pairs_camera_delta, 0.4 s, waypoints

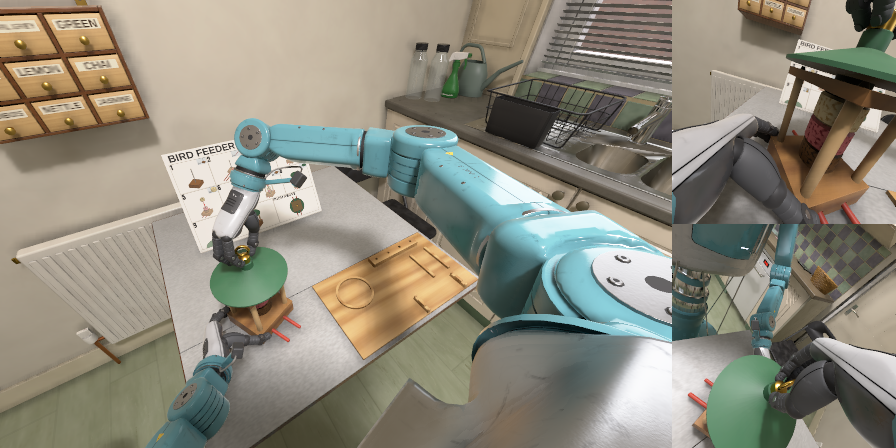R -181 62 548, 1 76 65, -56 54 -62, 15, tips 15 34 123, 21 64 125, 4 64 125. L -207 230 643, 46 -5 89, 84 36 -41, 96, tips 15 15 120, 22 -108 123, 5 -106 126. Base. Head -45 41. Camera 1369, 0 -76 -65

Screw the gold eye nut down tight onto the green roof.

R: position x=+0 y=+1 z=-1 rotation rx=+0.4 ry=+33.4 rz=+28.5 grip=-15 thumb thumb_x=+1 thumb_y=+7 thumb_z=-2 index index_x=+0 index_y=-5 index_z=-1 middle middle_x=+0 middle_y=-5 middle_z=-2 | L: position x=+0 y=+1 z=+1 rotation rx=-0.4 ry=+0.3 rz=-0.3 grip=-4 thumb thumb_x=-1 thumb_y=-5 thumb_z=+1 index index_x=-3 index_y=+10 index_z=+3 middle middle_x=+0 middle_y=+7 middle_z=+1 | base forward=+0 left=+0 turn_left=+0.0 | head pan=+0.1 tilt=+0.0
